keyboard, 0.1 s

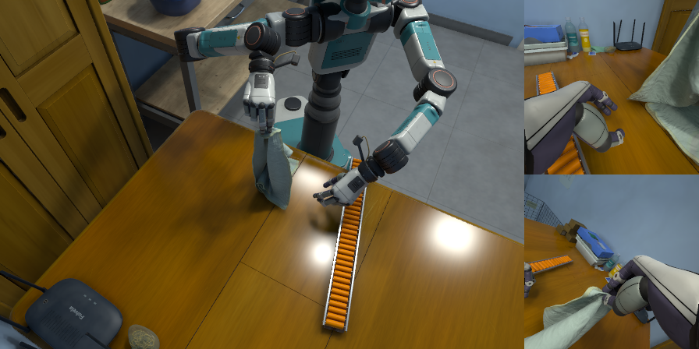R 12 738 665, -1 93 -36, -4 -36 -93, 0, tips 15 39 123, 24 52 120, 7 54 124, -8 29 64, -17 31 56. L 185 965 619, -51 79 33, 54 -1 84, 36, tips 15 -22 122, 24 -73 123, 6 -73 122, -9 -31 78, -18 -33 70. Camera 1791, 0 82 58, 100 0 0

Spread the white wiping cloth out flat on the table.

-
